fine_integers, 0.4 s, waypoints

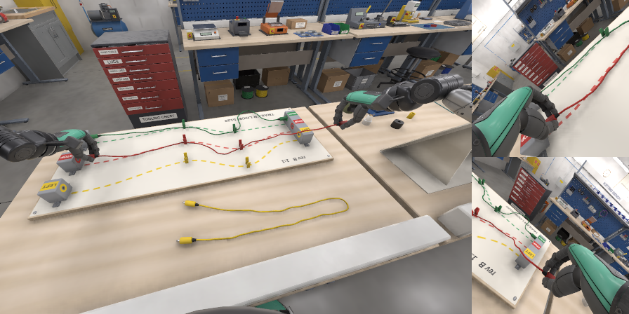R 582 -337 139, 18 7 -98, 92 35 19, 8, tips 15 33 124, 24 54 125, 6 57 126, -10 43 56, -22 42 51. L 518 476 54, 17 6 -98, -98 -10 -17, 8, tips 15 -33 125, 24 -55 125, 8 -58 125, -10 -42 56, -22 -42 51. Base. Head 0 42. Camera 115 0 471, 69 0 -73, 0 -100 0
58204,-33673,13871,17084,24881,2395,776,1495,3308,12443,2392,5444,12516,559,5725,12570,-972,4337,5564,-2200,4188,5053,51827,47587,5356,-22123,19994,-1223,810,1474,-3342,12453,2375,-5522,12483,758,-5782,12464,-1039,-4245,5606,-2186,-4150,5115,0,0,0,6,7391

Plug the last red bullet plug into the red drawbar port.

65084,-25717,15436,18182,23749,2611,0,1767,5766,11481,2142,4392,12082,542,4555,12037,-985,4272,5590,-2152,4149,5086,51860,47617,5324,-22127,20001,-1229,0,1653,-5631,11567,2146,-4524,12115,558,-4481,11763,-1014,-4235,5603,-2130,-4107,5196,6,3,-1,8,7391
